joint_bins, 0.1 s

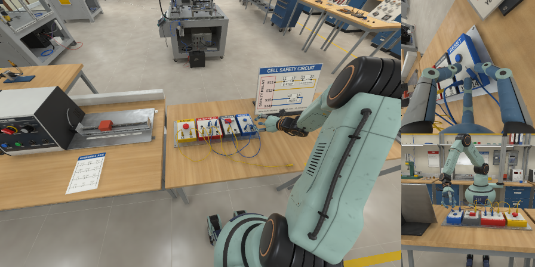R joints 37 39 110 97 44 34, 520 -220 89, 69 28 -67, -62 -26 -74, 28, tips 0 -22 147, 19 11 147, -19 10 147. Torso joints 275. Base. Camera 45 200 716, 58 -8 -81, -14 -99 0

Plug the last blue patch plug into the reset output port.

127 129 128 130 128 127 49 128 128 128 128 128 128 128 128 128 128 128 128 128
